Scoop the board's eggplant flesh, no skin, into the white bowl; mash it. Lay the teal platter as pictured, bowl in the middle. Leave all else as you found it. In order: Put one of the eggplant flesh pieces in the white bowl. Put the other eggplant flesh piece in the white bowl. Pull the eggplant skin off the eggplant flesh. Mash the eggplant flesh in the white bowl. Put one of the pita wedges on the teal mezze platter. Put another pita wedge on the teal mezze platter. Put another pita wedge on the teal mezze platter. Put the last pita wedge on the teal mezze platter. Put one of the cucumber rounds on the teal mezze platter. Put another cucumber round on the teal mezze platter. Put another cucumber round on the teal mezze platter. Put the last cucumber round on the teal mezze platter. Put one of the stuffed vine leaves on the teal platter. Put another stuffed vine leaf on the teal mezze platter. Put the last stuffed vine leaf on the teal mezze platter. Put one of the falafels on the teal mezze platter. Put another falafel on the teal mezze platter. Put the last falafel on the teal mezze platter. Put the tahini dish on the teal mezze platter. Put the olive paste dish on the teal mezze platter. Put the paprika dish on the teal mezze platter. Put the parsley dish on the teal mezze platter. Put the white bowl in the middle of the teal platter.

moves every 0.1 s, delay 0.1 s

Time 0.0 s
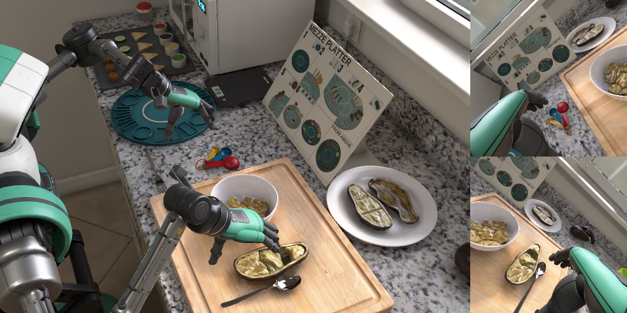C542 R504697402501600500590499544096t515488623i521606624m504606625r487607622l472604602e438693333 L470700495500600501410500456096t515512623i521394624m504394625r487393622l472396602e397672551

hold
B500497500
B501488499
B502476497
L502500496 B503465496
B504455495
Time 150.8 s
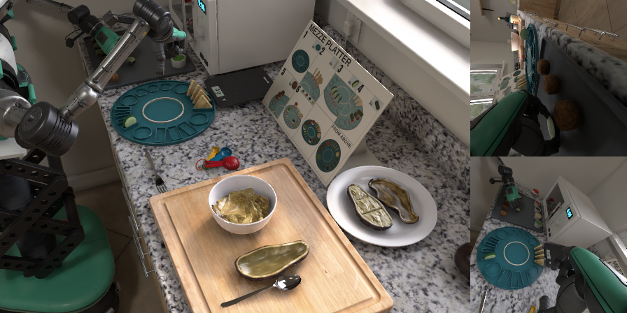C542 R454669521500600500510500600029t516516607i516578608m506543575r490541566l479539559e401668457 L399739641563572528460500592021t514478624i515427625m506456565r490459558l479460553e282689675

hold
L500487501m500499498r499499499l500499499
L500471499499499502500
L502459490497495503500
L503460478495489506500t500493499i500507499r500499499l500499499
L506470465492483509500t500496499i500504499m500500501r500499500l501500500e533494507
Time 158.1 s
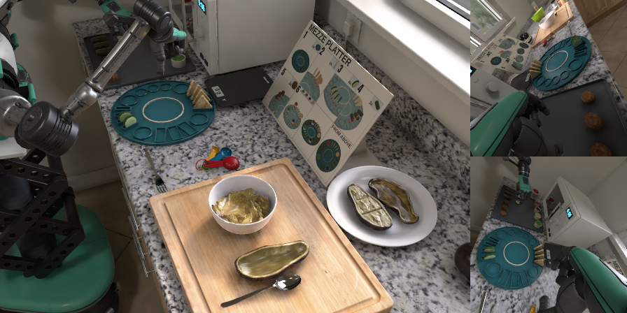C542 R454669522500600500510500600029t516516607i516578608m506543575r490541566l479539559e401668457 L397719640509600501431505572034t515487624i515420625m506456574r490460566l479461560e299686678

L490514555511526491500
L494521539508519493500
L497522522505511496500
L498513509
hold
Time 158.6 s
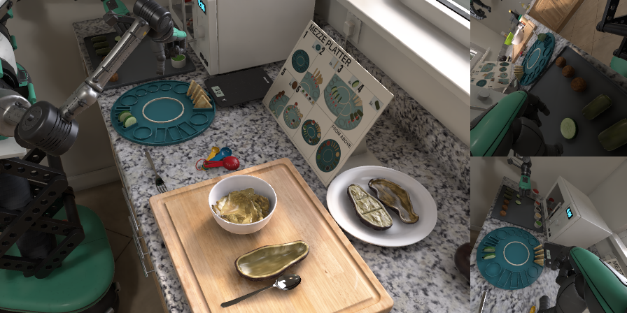C542 R454669522500600500510500600029t516516607i516578608m506543575r490541566l479539559e401668456 L393728662523597509459501591034t515487624i515420625m506456574r490460566l479461560e293688678

hold
hold
L498504498504500490500
L496509497508500481500
L493512496510500476500
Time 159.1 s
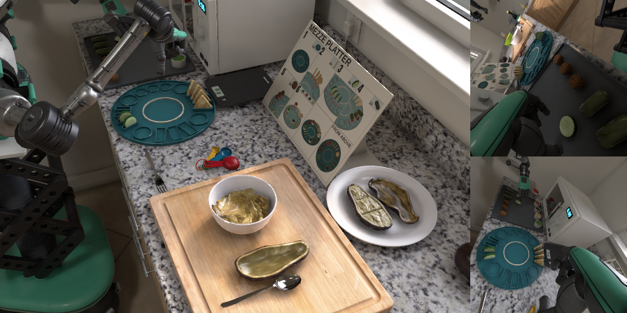C542 R454669522500600500510500600029t516516607i516578608m506543575r490541566l479539559e401668456 L393729661531594513460500591034t515487624i515420625m506456574r490460566l479461560e290688677

L493513496510500476500
L494515497509500478500
L496518498507500482500e475498492
L498519499504500489500e487502496
L499518499
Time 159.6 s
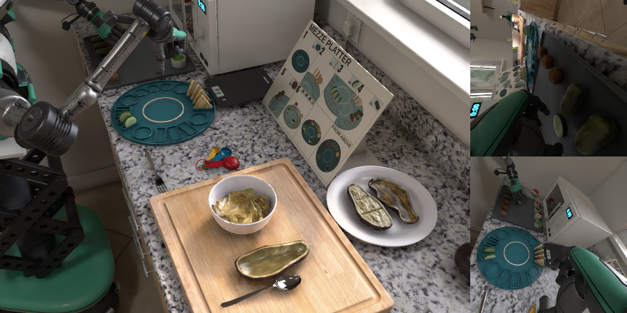C542 R454669521500600500510500600029t516516607i516578608m506543575r490541566l479539559e401668457 L391736660562574527460500591034t515487624i515420625m506456574r490460566l479461560e273685672

L500510500
hold
L500503500500500501500
hold
Lt502501501
Lt502497501i501503501
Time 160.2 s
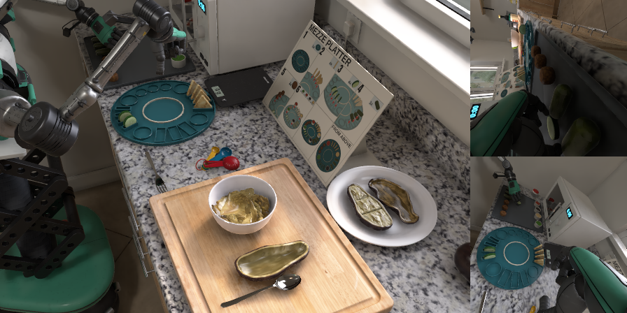C542 R454669522500600500510500600029t516516607i516578608m506543575r490541566l479539559e401668457 L391739660563572528459500591034t513487624i514420625m506456574r490460566l479461560e272686671

Lt502495500i501505500
L500502500
Lt502495500i501506500
Lt502496500
Lt502496500i501505500
L500502501t502496500i501506500
Lt502496500i501506500
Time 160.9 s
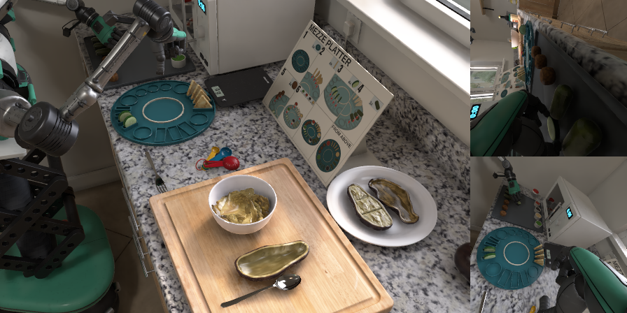C542 R454669521500600500510500600029t516516607i516578608m506543575r490541566l479539559e401668457 L391739660563572528460500591027t513482624i514424625m506456574r490460566l479461560e272686671

Lt502496500i501506500
Lt502495500i501506500
Lt502500500i501502500
Lt501496499i501506499
Lt502491499i502511498m500500497r500500497l500500498
Lt502488498i502513497
Lm500500497r500500497l501500497
Lt502488498i502513498m500500497r500500497l501499497
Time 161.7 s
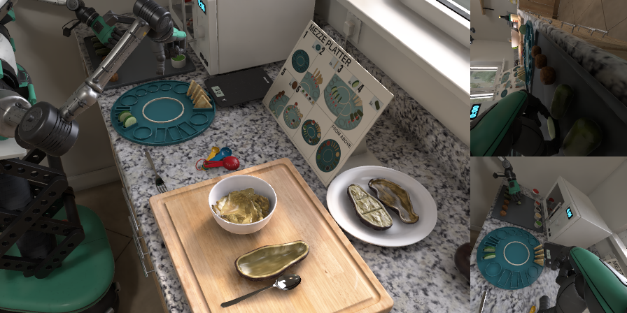C542 R454669521500600500510500600029t516516607i516578608m506543575r490541566l479539559e401668457 L392739660563572528460500591022t514479624i515428625m507456571r490460563l479461558e272686671

Lm500500497
Lm500500497r500500497l500500498
L500500501m500500497r500500497l500500498
L500488501
L500473499m500500497r500499497l500499498
L501462493499497502500t501492498i501508498m500500497l500499498
